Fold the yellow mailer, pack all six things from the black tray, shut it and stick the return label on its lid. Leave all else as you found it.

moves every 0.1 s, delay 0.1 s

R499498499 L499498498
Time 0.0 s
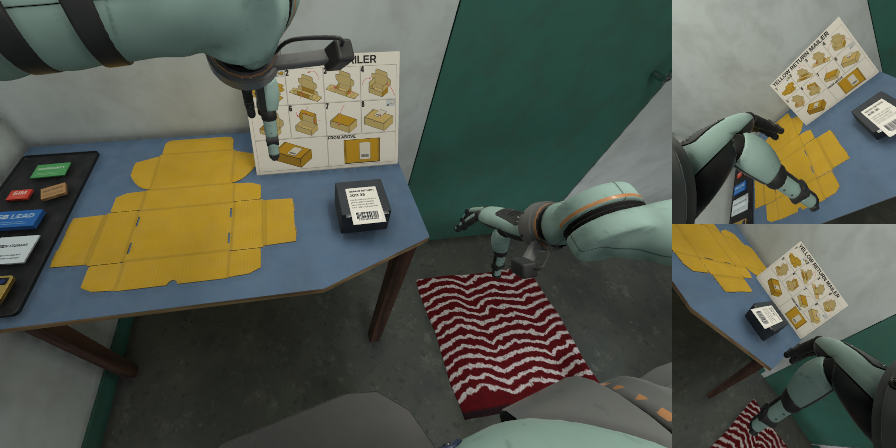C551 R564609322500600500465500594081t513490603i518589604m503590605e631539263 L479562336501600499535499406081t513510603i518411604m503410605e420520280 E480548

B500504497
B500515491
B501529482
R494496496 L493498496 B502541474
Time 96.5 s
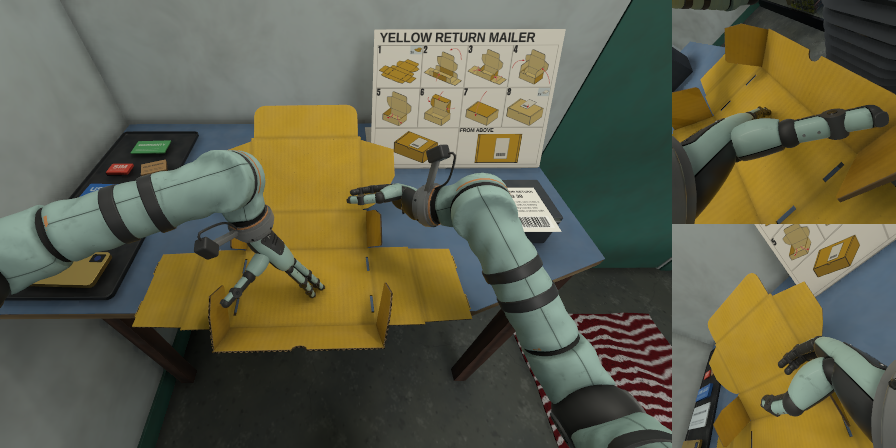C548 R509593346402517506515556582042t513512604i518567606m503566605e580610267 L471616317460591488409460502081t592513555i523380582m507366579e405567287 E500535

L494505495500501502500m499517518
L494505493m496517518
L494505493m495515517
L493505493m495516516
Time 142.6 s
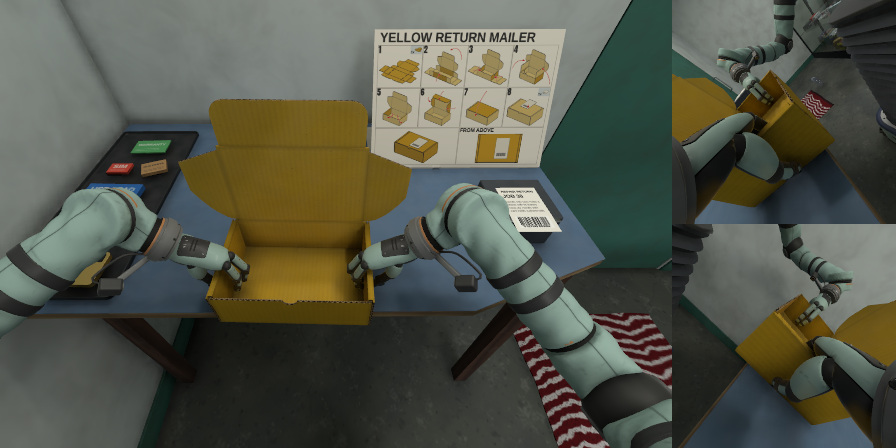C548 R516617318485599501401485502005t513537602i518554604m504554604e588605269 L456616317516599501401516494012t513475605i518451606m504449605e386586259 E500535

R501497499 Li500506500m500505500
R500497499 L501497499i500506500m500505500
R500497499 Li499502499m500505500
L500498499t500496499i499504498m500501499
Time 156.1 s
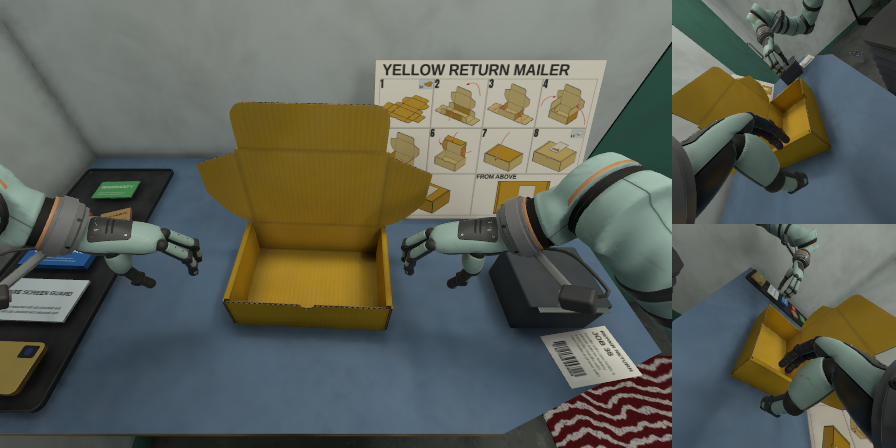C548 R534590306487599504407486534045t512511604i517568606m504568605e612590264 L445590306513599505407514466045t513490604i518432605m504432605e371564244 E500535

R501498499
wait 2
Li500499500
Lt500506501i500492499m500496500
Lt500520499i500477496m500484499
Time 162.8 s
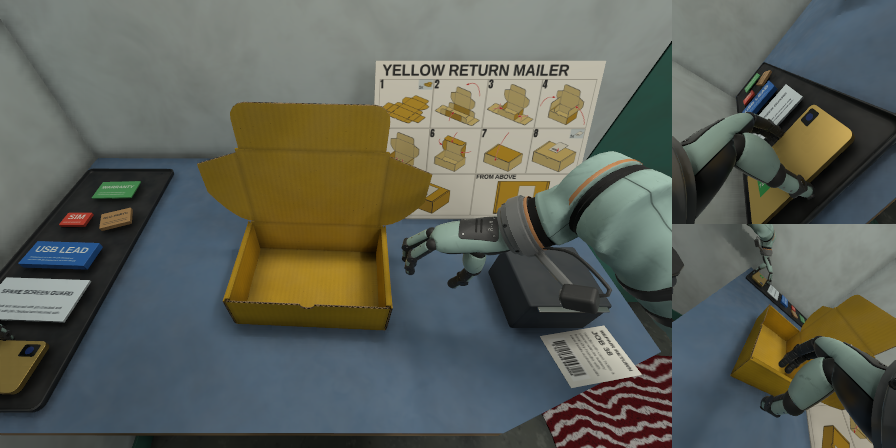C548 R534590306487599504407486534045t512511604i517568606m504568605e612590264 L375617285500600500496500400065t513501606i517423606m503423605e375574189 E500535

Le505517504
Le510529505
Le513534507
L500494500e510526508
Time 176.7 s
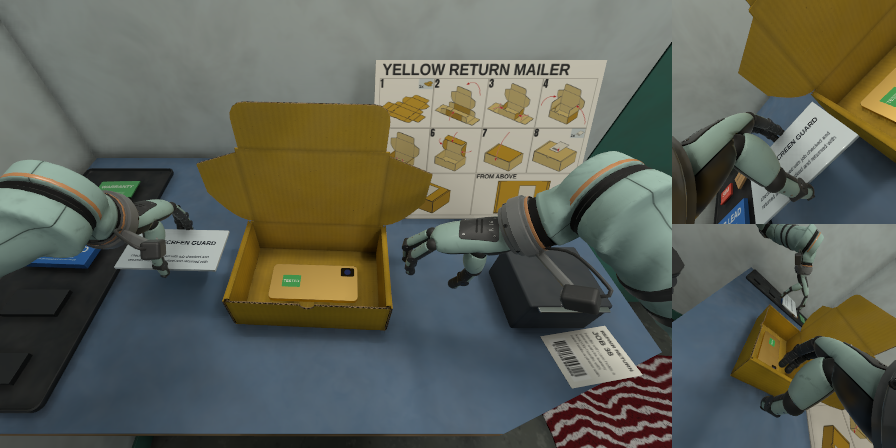C548 R534590306487599504407486534045t512511604i517568606m504568605e612589263 L445595321500600499496499400071t513502605i518418605m503418605e382567265 E500535

L552497499
L552499498e540508537
L551500498e542508533
L550499498e544504530
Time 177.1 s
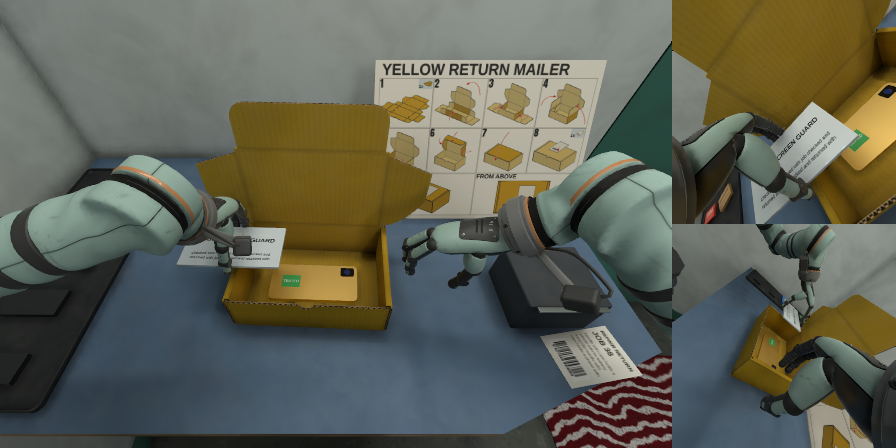C548 R534590306487599504407486534045t512511604i517568606m504568605e612589263 L468595322500600499496499400071t513502605i518418605m503418605e400569282 E500535

L550499498
L548502498501501499500
L534516498
L517531498
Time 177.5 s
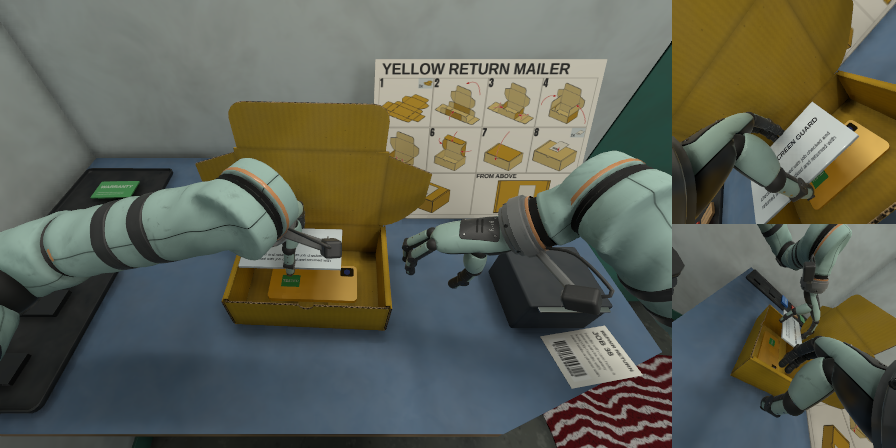C548 R534590306487599504407486534045t512511604i517568606m504568605e612589263 L489597321500600500496500400071t513502605i518418605m503418605e417571291 E500535

L506537498
L500537499
L499529499
L499519498
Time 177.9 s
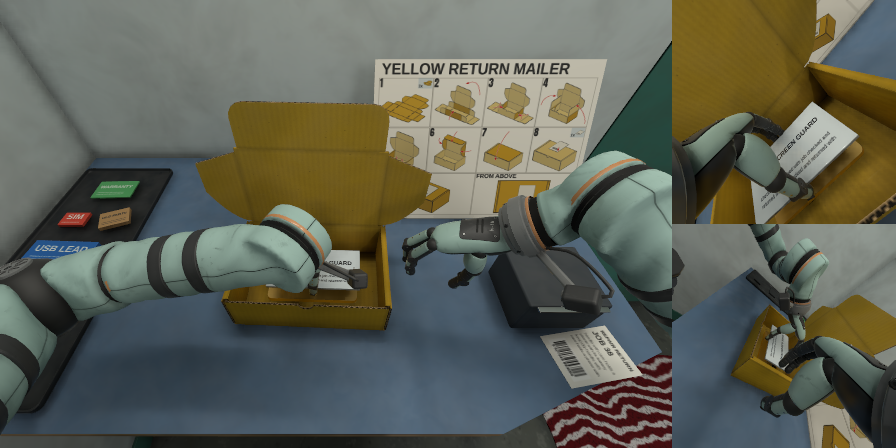C548 R534590306487599504407486534045t512511604i517568606m504568605e612589263 L492613321500600500496500400071t513502605i518418605m503418605e418582287 E500535

L499510498
hold
hold
hold
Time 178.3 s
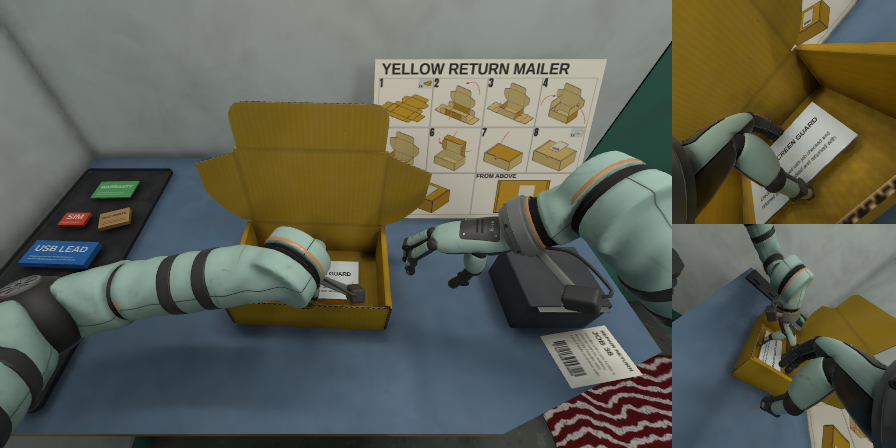C548 R534590306487599504407486534045t512511604i517568606m504568605e612589263 L492617321500600500495500400071t513502605i518418605m503418605e418583286 E500535

hold
hold
L499498500
L498498500
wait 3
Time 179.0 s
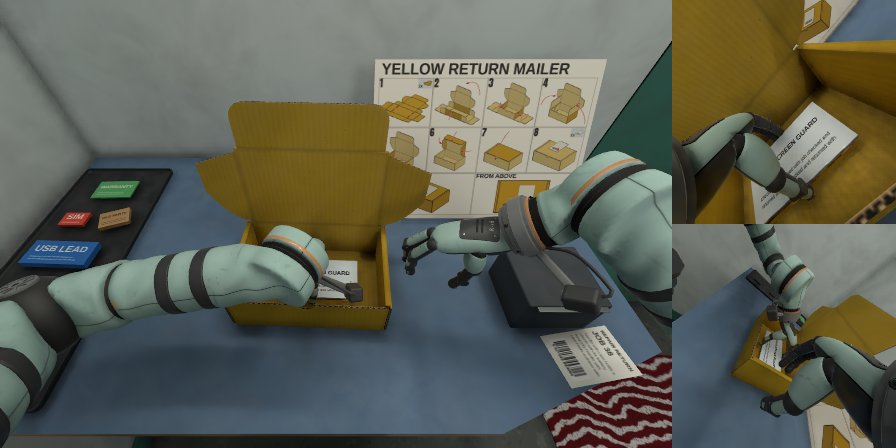C548 R534590306487599504407486534045t512511604i517568606m504568605e612589263 L492617321500600500495500400072t513502605i518418605m503418605e417583286 E500535

Lt500492501i500506501m500503500
Lt500499500i500501500m500501500
Lt500501500i500499500m500499500
Lt500501500i500498500m500498500
Lt500501500i500498500m500497500
Lt500502500i500497500m500497500
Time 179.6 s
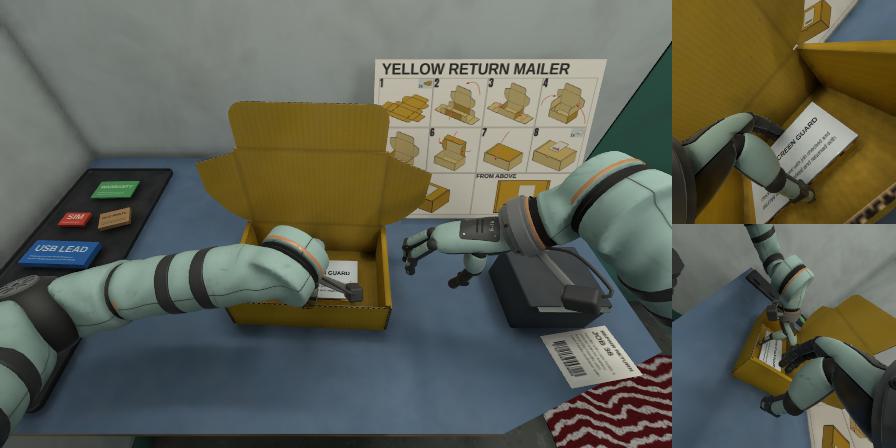C548 R534590306487599504407486534045t512511604i517568606m504568605e612589263 L492617321500600500495500400076t512504604i518416605m503416605e417583286 E500535

Lt500503500i500497500m500497500
Lt500503500
Lt500502500
hold
L500494499
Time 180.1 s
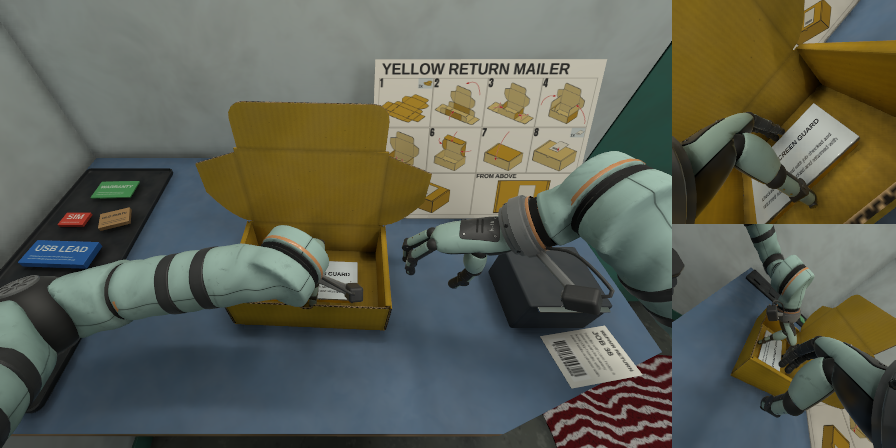C548 R534590306487599504407486534045t512511604i517568606m504568605e612589263 L492617321500600500495500400081t512508604i518413605m503413605e417583286 E500535

L500483498
L499470499
L499459499
L492457499
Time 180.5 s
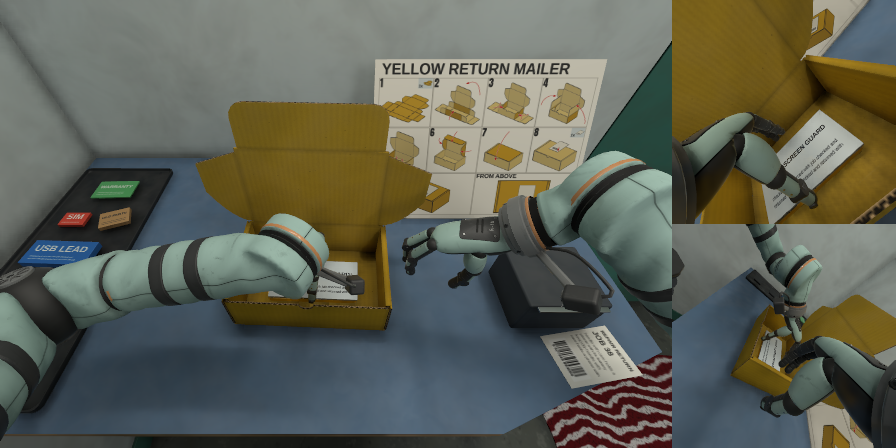C548 R534590306487599504407486534045t512511604i517568606m504568605e612589263 L492608321501600500495500400081t512508604i518413605m503413605e418576289 E500535

L479467499
L467479498
L456489498e463497482
L450494499e459502475
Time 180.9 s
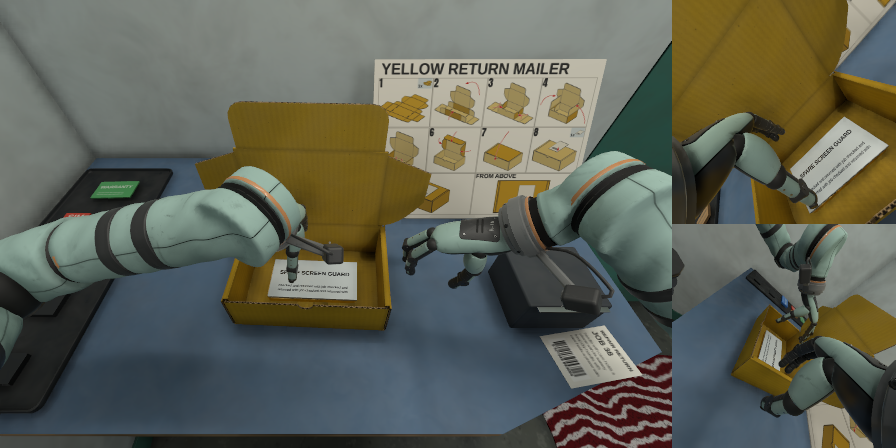C548 R534590306487599504407486534045t512511604i517568606m504568605e612589263 L481595321501600500495500400081t512508604i518413605m503413605e405570286 E500535

L449496499e459500471
L450497499e461498468
L450497499e463497464
L450499501e467496463
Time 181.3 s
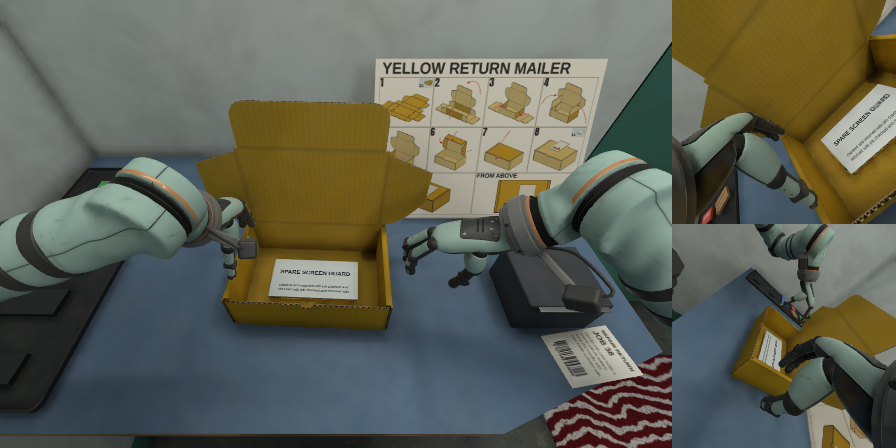C548 R534590306487599504407486534045t512511604i517568606m504568605e612589263 L459594321501600500495500400081t512508604i518413605m503413605e387569271 E500535

L450501503e471496463
L450503505e476496464
L451505507500499501500
L451506508
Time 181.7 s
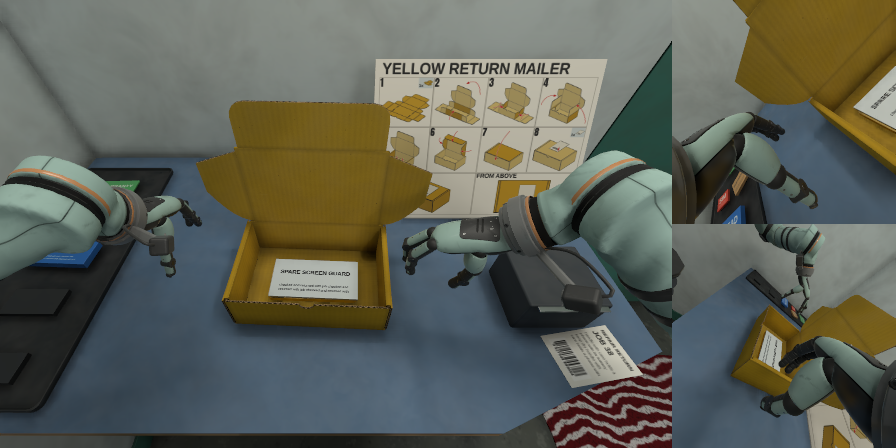C548 R534590306487599504407486534045t512511604i517568606m504568605e612589263 L437595323501600500495500400081t512508604i518413605m503413605e376567254 E500535

L451505508
L451505507
L452506507e493498479
L452506507e495501483
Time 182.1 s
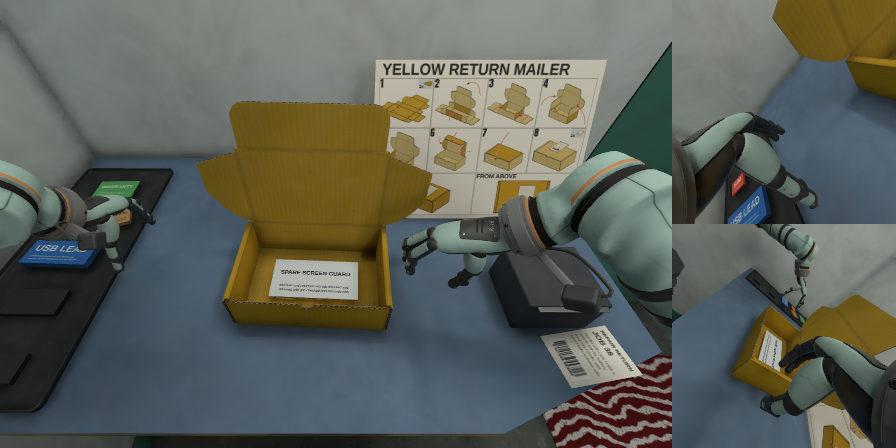C548 R534590306487599504407486534045t512511604i517568606m504568605e612589263 L415599327500600500496500400081t512508604i518413605m503413605e370564242 E500535

L451505507e497501488
L451505507e498503491
L452505507
L452506507
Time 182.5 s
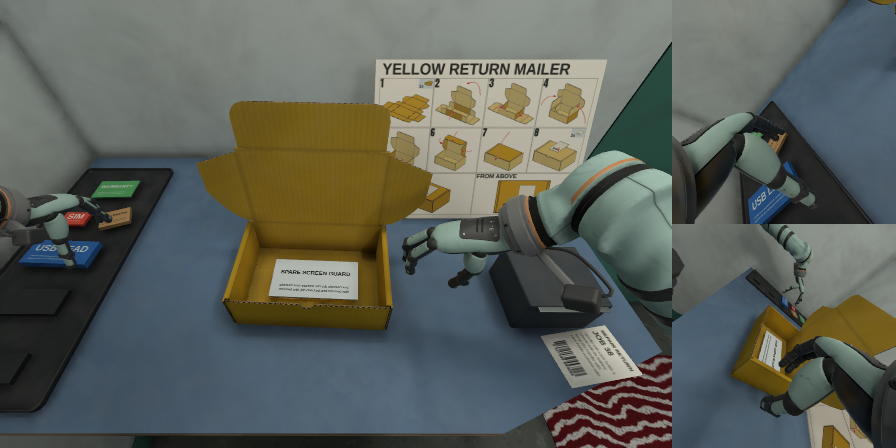C548 R534590306487599504407486534045t512511604i517568606m504568605e612589263 L393601330501600500496500400081t512508604i518413605m503413605e369564236 E500535

L452505507
L462504506
L482501502
hold
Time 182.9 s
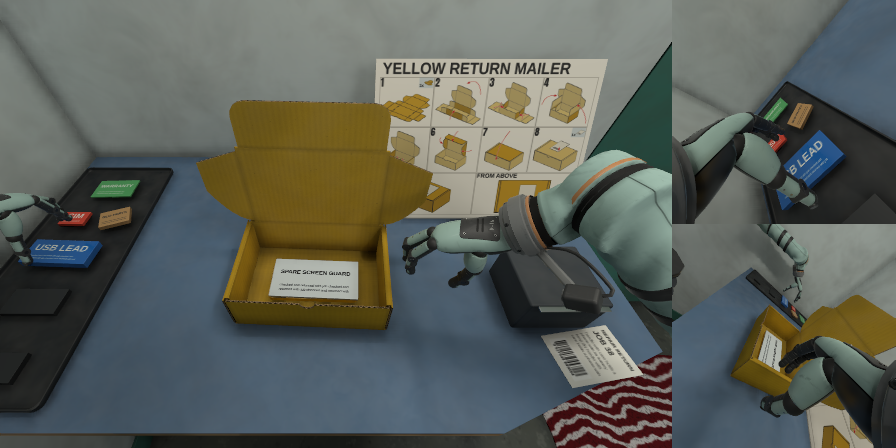C548 R534590306487599504407486534045t512511604i517568606m504568605e612589263 L375604333501600500496500400081t512508604i518413605m503413605e369566237 E500535

L501498499
hold
hold
L501498499499500500500
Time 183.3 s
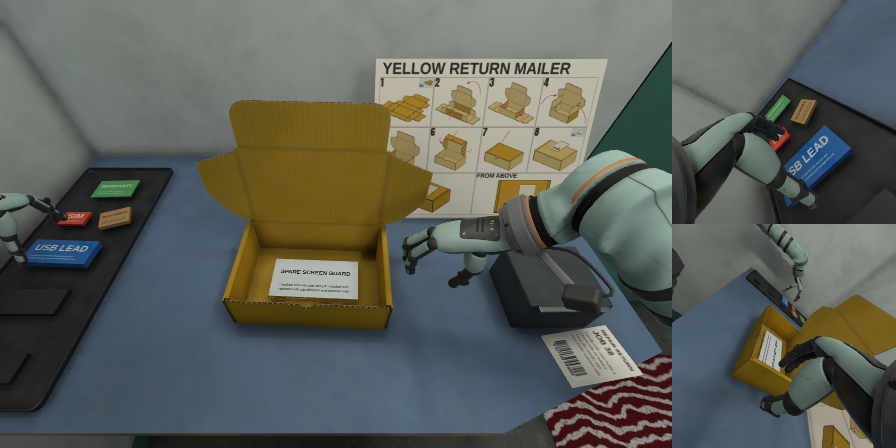C548 R534590306487599504407486534045t512511604i517568606m504568605e612589263 L374604333500600500496500400081t512508604i518413605m503413605e369566237 E500535

Lt500496501i500502501m500502500
Lt500493501i500504501m500505500
Li500504500
Lt500496500i500503500m500505500
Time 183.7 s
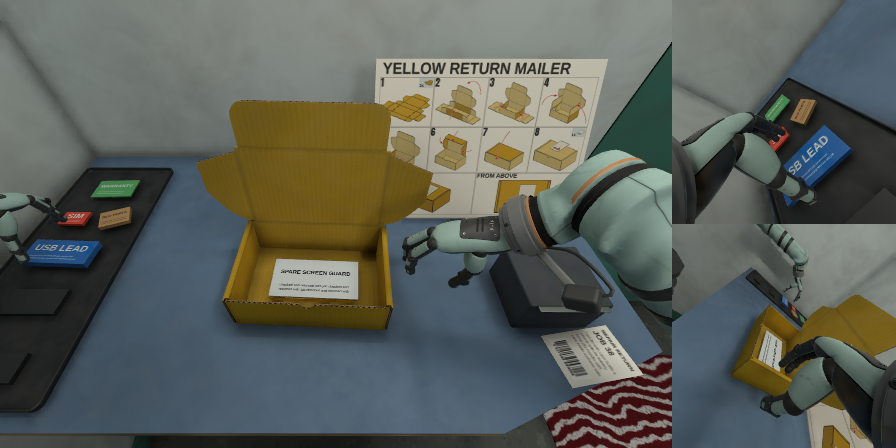C548 R534590306487599504407486534045t512511604i517568606m504568605e612589263 L374604333500600499496500400073t512502605i518417606m503417605e369565237 E500535

Li500503500
Lt500499500i500501500m500501500
Lt500501500m500501500
Lt500498500i500501500
L501499499t500493501i500504501m500503500
L501504499t501487501i500507501m500505500
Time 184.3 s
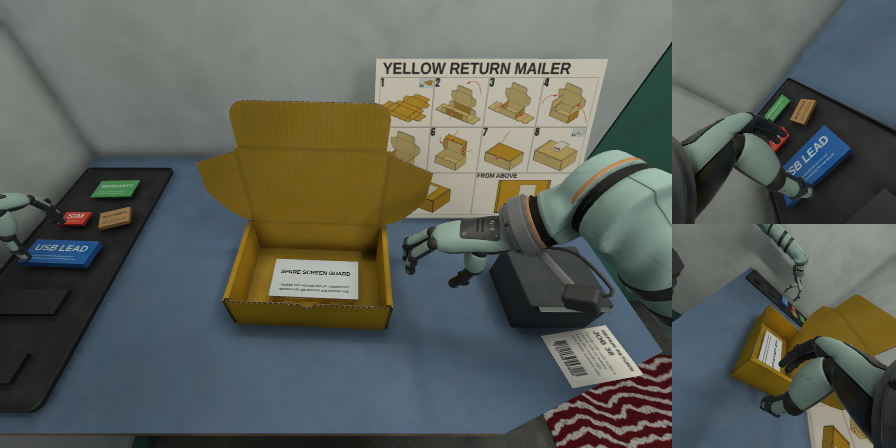C548 R534590306487599504407486534045t512511604i517568606m504568605e612589263 L374604333500600500496500400066t513499605i518420606m503420605e369565237 E500535

L501510499t500501500i500499500m500501500
L502514500t500506499i500498499m500498500
L502516500
L501517500
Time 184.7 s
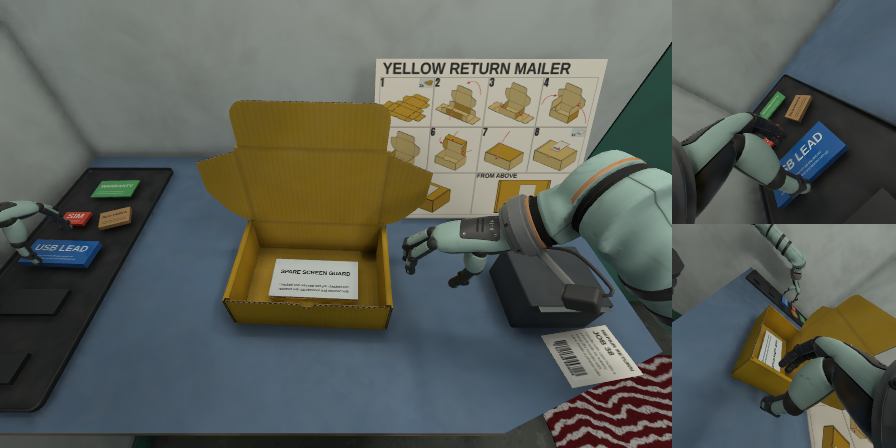C548 R534590306487599504407486534045t512511604i517568606m504568605e612589263 L375611334500600499496499400066t513499605i518421606m503421605e370569237 E500535

L501517500
L501510499
hold
L501499499
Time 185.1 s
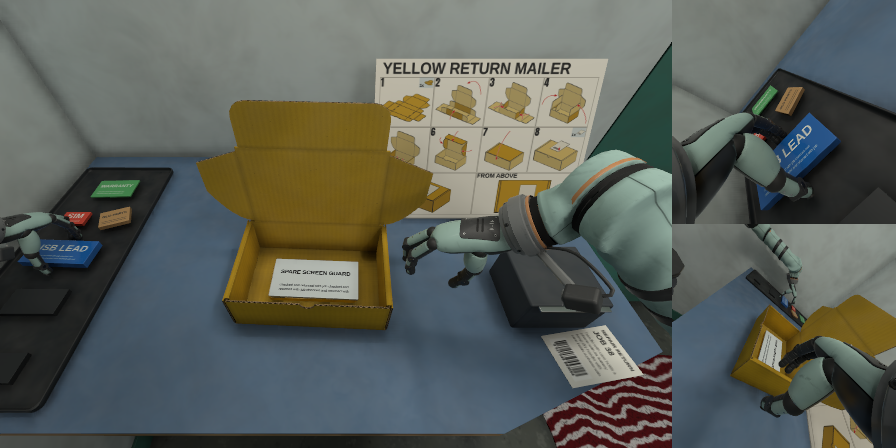C548 R534590306487599504407486534045t512511604i517568606m504568605e612589264 L375616334500600500496500400068t513501605i518421605m503420605e371572237 E500535

L501498499
hold
hold
L501498499
L502498499
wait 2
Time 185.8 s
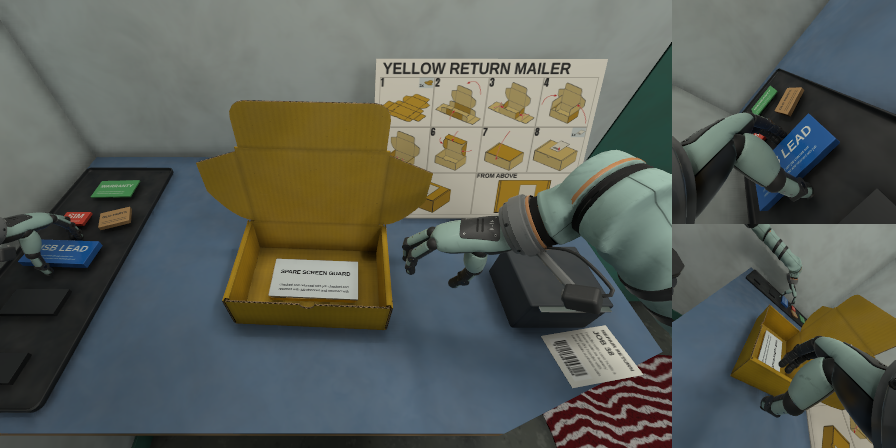C548 R534590306487599504407486534045t512511604i517568606m504568605e612589263 L375616334500600499496499400068t513501605i518421605m503420605e371572237 E500535

Lt500499500i500502500m500502500
Lt500493500i500507500m500508500
Lt500489500i500512500m500512500
Lt500489500i500511500m500512500
Lt500491500i500504500m500505500
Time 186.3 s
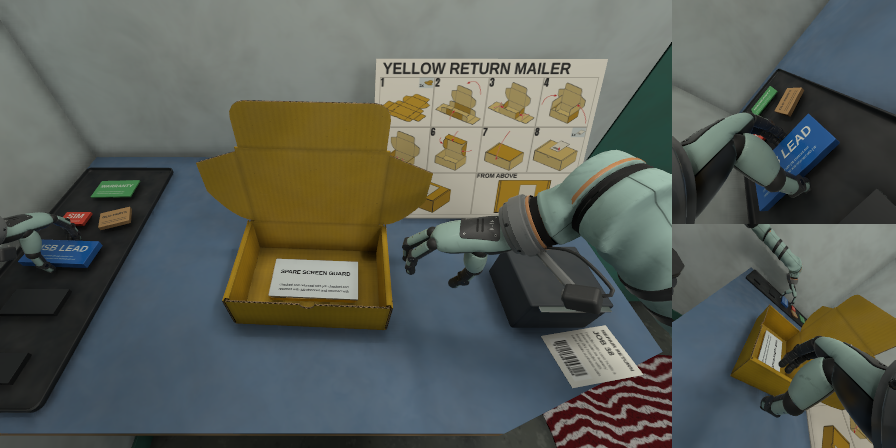C548 R534590306487599504407486534045t512511604i517568606m504568605e612589263 L375616334500600500496500400050t513493605i518431605m503431605e371572238 E500535

Lt500500499m500500499
Lt500495500i500503500m500501500
Lt500490499i500508499m500504499
Lt501486499i500509499m500505499
Lt501487499
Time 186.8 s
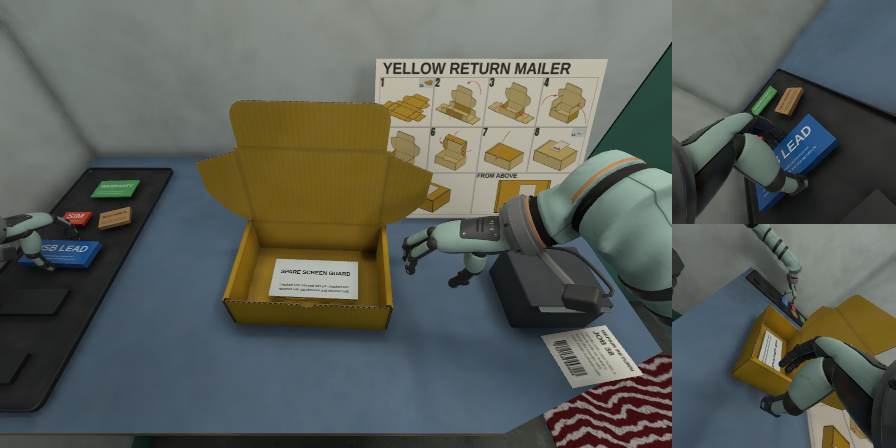C548 R534590306487599504407486534045t512511604i517568606m504568605e612589263 L375616334500600499496499400048t513492604i518432605m503431605e371572237 E500535

Lt501485499i499510499m500506499
hold
hold
hold
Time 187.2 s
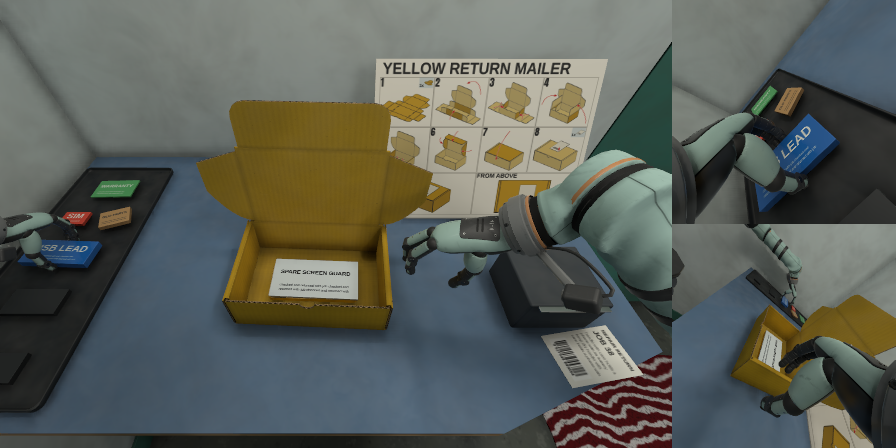C548 R534590306487599504407486534045t512511604i517568606m504568605e612589263 L375616334500600499496499400047t513492605i517432605m503432605e371572237 E500535

L501497499
L501489498
L501479498
L504470498
L510464498
